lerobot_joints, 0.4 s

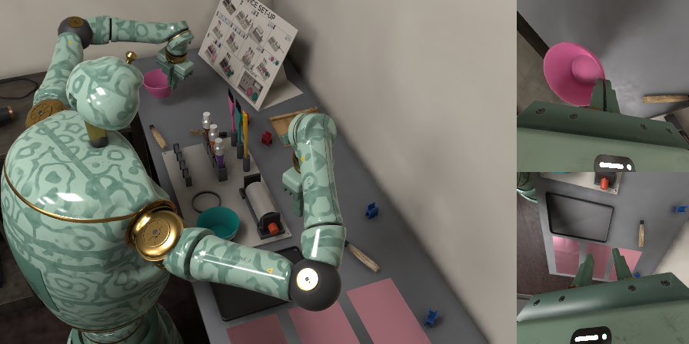R joints 125 71 -84 119 -126 146 83, 381 -334 262, 0 0 -100, 100 3 0, 34. L joints 124 52 -124 86 -119 105 12, 534 415 108, -6 25 -97, 25 -93 -26, 2. Torso joints 273. Base. Camera -234 -864 1160, 47 53 -70, 75 -66 0
{"right_j1.pos": 125.3, "right_j2.pos": 70.9, "right_j3.pos": -83.7, "right_j4.pos": 118.9, "right_j5.pos": -125.8, "right_j6.pos": 146.0, "right_j7.pos": 82.7, "right_grip.pos": 31, "left_j1.pos": 124.0, "left_j2.pos": 51.9, "left_j3.pos": -123.5, "left_j4.pos": 86.5, "left_j5.pos": -118.7, "left_j6.pos": 105.2, "left_j7.pos": 12.0, "left_grip.pos": 2, "t1.pos": 272.6, "forward.pos": 0.0, "left.pos": 0.0, "turn_left.pos": 0.0}

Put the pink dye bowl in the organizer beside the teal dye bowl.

{"right_j1.pos": 125.3, "right_j2.pos": 70.9, "right_j3.pos": -83.7, "right_j4.pos": 118.9, "right_j5.pos": -125.8, "right_j6.pos": 145.9, "right_j7.pos": 82.7, "right_grip.pos": 31, "left_j1.pos": 127.0, "left_j2.pos": 46.5, "left_j3.pos": -118.6, "left_j4.pos": 96.5, "left_j5.pos": -116.3, "left_j6.pos": 114.0, "left_j7.pos": 28.6, "left_grip.pos": 4, "t1.pos": 272.6, "forward.pos": 0.1, "left.pos": 0.0, "turn_left.pos": 0.0}
